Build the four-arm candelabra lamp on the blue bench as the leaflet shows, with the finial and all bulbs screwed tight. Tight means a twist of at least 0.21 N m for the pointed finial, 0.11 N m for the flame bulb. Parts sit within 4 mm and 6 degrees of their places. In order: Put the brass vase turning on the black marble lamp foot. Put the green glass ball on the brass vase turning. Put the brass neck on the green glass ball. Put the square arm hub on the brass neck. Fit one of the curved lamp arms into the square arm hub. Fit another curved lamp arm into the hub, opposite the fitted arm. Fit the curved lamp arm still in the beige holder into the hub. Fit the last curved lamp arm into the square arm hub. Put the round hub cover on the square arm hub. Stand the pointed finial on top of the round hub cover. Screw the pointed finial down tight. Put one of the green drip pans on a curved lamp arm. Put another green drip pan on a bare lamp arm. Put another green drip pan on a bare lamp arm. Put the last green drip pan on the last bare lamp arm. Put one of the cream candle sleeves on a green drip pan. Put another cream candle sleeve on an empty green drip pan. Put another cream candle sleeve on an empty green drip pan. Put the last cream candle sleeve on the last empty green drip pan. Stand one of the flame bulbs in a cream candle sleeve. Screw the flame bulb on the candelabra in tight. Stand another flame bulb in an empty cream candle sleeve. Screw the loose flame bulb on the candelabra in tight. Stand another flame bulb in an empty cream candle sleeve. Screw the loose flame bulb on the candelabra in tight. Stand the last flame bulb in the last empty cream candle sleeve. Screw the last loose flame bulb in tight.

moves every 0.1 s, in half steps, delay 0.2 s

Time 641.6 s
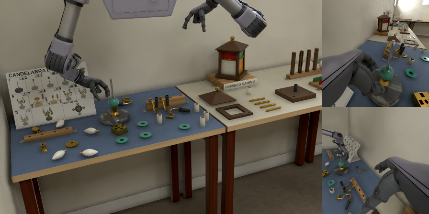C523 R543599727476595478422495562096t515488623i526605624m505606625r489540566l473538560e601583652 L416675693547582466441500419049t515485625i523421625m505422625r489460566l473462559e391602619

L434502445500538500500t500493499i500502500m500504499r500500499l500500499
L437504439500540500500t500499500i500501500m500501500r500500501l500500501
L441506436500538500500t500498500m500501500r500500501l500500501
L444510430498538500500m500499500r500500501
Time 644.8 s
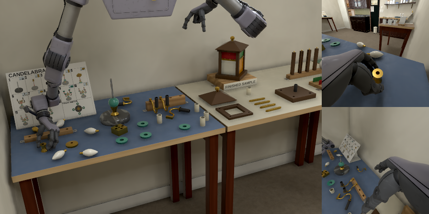C523 R543599727476595478422495562096t515488623i526605624m505606625r489540566l473538560e601583652 L362703616477582447408500539044t515483625i523424625m505424625r489460566l473462559e391604625

Lt500495500i500505500m500505500
hold
Lt500495500i500505500m500505500
Lt500496500i500505500m500505500
Lt500496500i500505500m500505500
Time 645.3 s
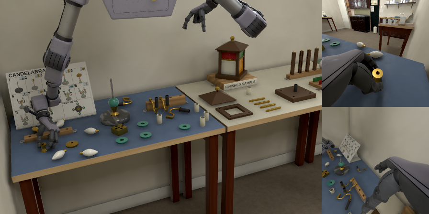C523 R543599727476595478422495562096t515488623i526605624m505606625r489540566l473538560e601583652 L362703616477582447408500539035t515478625i523429625m505429625r489460566l473462559e391604625

Lt500496500i500505500m500505500
Lt500495500i500505500m500505500
Lt500495500i500505500m500505500
Lt500495500i500505500m500505500
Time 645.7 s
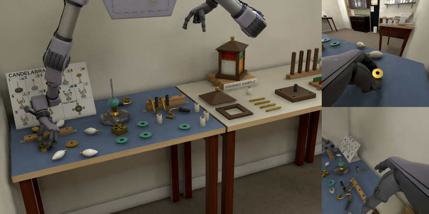C523 R543599727476595478422495562096t515488623i526605624m505606625r489540566l473538560e601583652 L362703616477582447408500539023t515473625i522435625m505435625r489460566l473462559e391604625

Lt500495500i500505500m500505500
Lt499497500i500505500m500499500
Lt500496499i500502499m500502499
Lt501491497i500504498m500504498r500500498l500500499
Lt501490497r500500497l500500498
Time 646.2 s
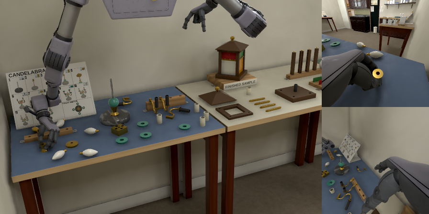C523 R543599727476595478422495562096t515488623i526605624m505606625r489540566l473538560e601583652 L362703616477582447408500539016t515470625i522439626m505438625r489460566l473462559e391603625

Lt501488497i499507498m500506498r500500497l500500497
Lt501488497m500507498r500500497
Lt501487497i499508498r500500497l500500498
Lt501486496m500507498r500500497l500500498
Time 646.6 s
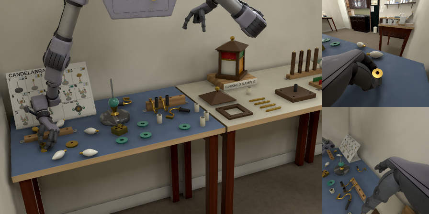C523 R543599727476595478422495562096t515488623i526605624m505606625r489540566l473538560e601583652 L362703616477582447408500539014t515468624i522439625m505439625r489460563l473462556e391603625

L500498500500498500500t501485495i499509497m500508497r500500497l500500498
L500472502500496500500t502483495r500499498l500499498
L505444508500494500500
L524426526500486500500t503482494i499511496r500499498l500499498
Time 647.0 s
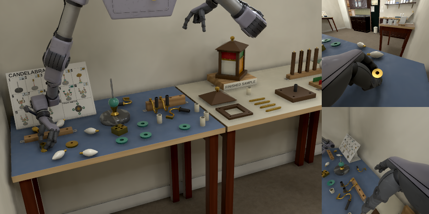C523 R543599727476595478422495562096t515488623i526605624m505606625r489540566l473538560e601583652 L362701617478582447407500538012t514467624i522439626m505442625r489460559l473462554e390603622

L548426550500476500500
L559430566500472498500
L561436567498470498500m500506497r500499498l500499499
L562440569498470498500
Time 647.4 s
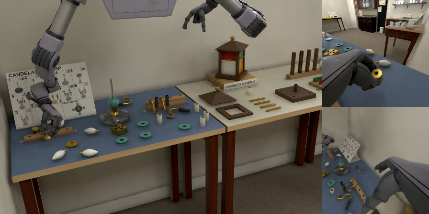C523 R543599727476595478422495562096t515488623i526605624m505606625r489540566l473538560e601583652 L371686626485582445403499525012t514467624i522439625m505442625r488459558l473461552e383596609

L566440571498470498500
L566440573500470498500
L568442573500470498500t504482494r500499500l500499499
L566444573500470500500
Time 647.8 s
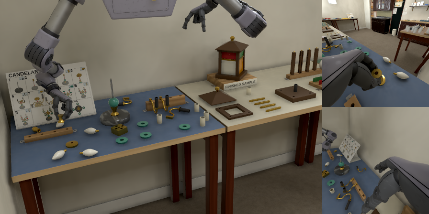C523 R543599727476595478422495562096t515488623i526605624m505606625r489540566l473538560e601583652 L384674641497582443400499505011t514467624i522440625m505442624r488458556l472460552e379592608

L568444573500468498500
L568444573500470498500
L566446573498470498500
L568448575500470498500
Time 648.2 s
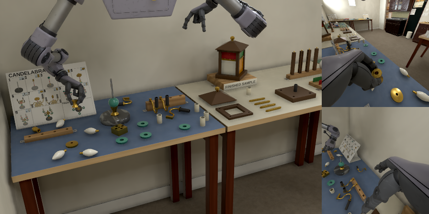C523 R543599727476595478422495562096t515488623i526605624m505606625r489540566l473538560e601583652 L399662656508582443401499484011t515467624i522439625m505442624r488457556l472459551e376591609

L568448575500470500500
L570448575500470500500
L568452573500472498500
L570452575500470498500
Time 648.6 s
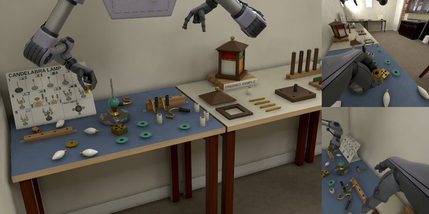C523 R543599727476595478422495562096t515488623i526605624m505606625r489540566l473538560e601583652 L413651672520582446407499464011t515467624i522439625m505442624r488457556l472459551e378594613

L568456573500470500500
L570464575500470500500
L566474571502472500500
L542486545502482500500
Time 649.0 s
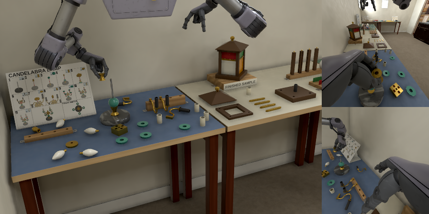C523 R543599727476595478422495562096t515488623i526605624m505606625r489540566l473538560e601583652 L428642688531582451417499445011t515467624i522439625m505442624r488457556l472459551e389601619

hold
L500500500500500500500
hold
Lt504482494i499512496m500505499
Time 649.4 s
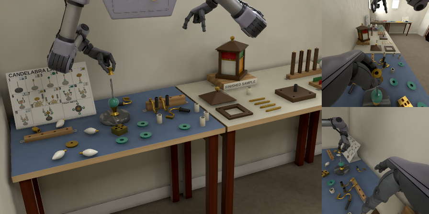C523 R543599727476595478422495562096t515488623i526605624m505606625r489540566l473538560e601583652 L433640694535582454421499438011t515467624i522439625m505442624r488457556l472459551e396605622

L500502500502500500500
L500504498510500503500
L500508496519500509500
L501510492523500512500
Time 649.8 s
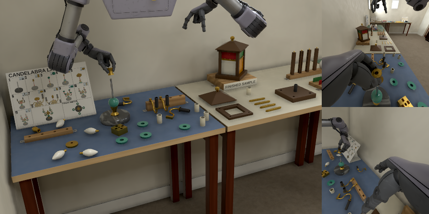C523 R543599727476595478422495562096t515488623i526605624m505606625r489540566l473538560e601583652 L433641694534583457421500438011t515467624i522439626m505442625r488457556l472459551e396605621

L502508494523500512500
L500506496515500507500
hold
hold
